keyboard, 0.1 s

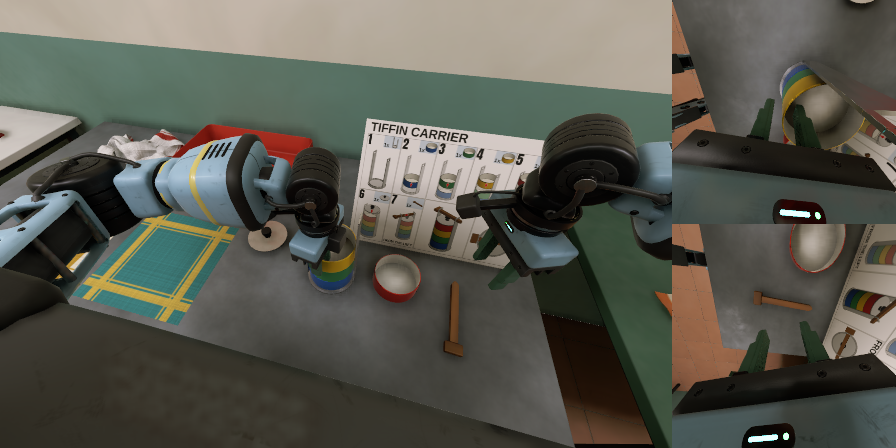R 248 366 214, 0 100 -1, -11 1 99, 44. L -30 441 272, 0 100 1, 41 -1 91, 28. Base. Head 14 50. Camera 564, 0 77 64, 100 0 0

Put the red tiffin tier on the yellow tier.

R> a2 f4 L> r9
